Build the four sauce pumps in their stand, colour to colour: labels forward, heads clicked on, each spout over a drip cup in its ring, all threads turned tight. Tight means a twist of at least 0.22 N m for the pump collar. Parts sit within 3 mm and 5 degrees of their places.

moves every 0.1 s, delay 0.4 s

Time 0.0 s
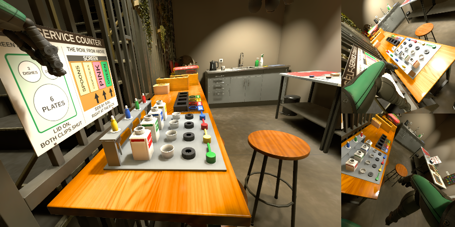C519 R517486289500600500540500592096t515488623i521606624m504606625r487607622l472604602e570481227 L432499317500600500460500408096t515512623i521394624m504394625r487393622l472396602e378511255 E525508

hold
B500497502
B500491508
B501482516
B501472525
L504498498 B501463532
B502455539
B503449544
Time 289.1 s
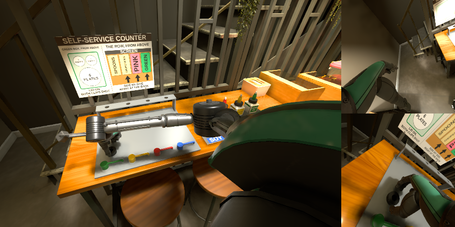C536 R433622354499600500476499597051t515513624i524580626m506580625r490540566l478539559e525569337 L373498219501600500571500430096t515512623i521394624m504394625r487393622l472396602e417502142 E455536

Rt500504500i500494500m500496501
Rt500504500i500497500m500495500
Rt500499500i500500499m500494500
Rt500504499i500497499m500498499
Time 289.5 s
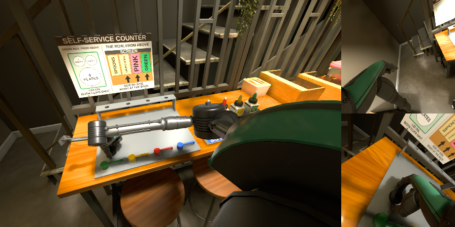C536 R433625353500600500476500597041t515518625i524574626m506575625r490540566l478539559e525569336 L373498219501600500571500430096t515512623i521394624m504394625r487393622l472396602e417502142 E455536

R500499500t501510498i499494499m500497498r500500498l501500499
R502496501t501514497m500497498r500500497l501500497
R505492502500498500500t501512498m500496499
R513487506500495500500i500494499m500495499r500500497l501500497
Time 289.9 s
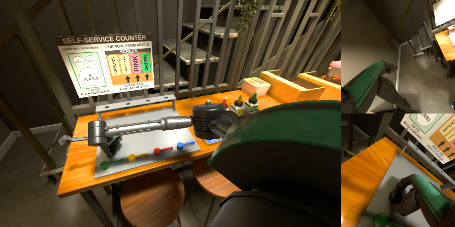C536 R433625354500600500476500597037t515519625i524571626m506571626r490540566l478539559e525569336 L373498219501600500571500430096t515512623i521394624m504394625r487393622l472396602e417502142 E455536

R524483510500492500500r500500497
R535481515500488500500t500511498i499493498l500500498e545480507
R542480519499486500500r500500497l500500498e553474505
R546479521499485500500t501512498m500494498l500501498
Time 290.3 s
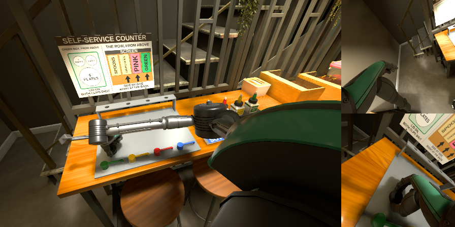C536 R434623354500600500475500597035t515521624i524571626m506572625r490540564l479539557e526569337 L373498219501600500571500430096t515512623i521394624m504394625r487393622l472396602e417502142 E455536

R546480520500485500500t501513498i499493499r500501497l500501498
R546481520500485500500l500501498
R546481521499485500500t501515497i499492499m500493498r500501498
R546482521499486500500r500501498l500501499
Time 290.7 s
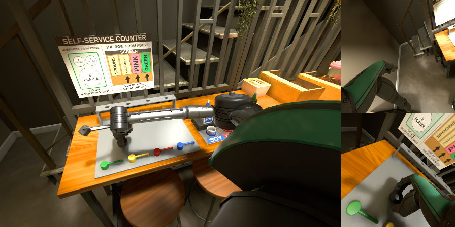C536 R450615361499600500457500590035t515521624i524570625m506571625r490540560l479540554e550558339 L373498219501600500571500430096t515512623i521394624m504394625r487393622l472396602e417502142 E455536

R546482521500486500500i499492498l500501499
R547482521500485500500t502515497r500501499
R547482521500485499500
R547482521500485499500
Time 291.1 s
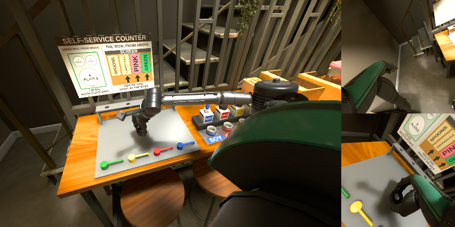C536 R470606370499600500438500579035t515521624i524570626m506571625r490541557l478541552e571546333 L373498219501600500571500430096t515512623i521394624m504394625r487393622l472396602e417502142 E455536

R546482521499485500500r499501500
R546483521499485500500
R546483521500484500500
R547483520500484500500
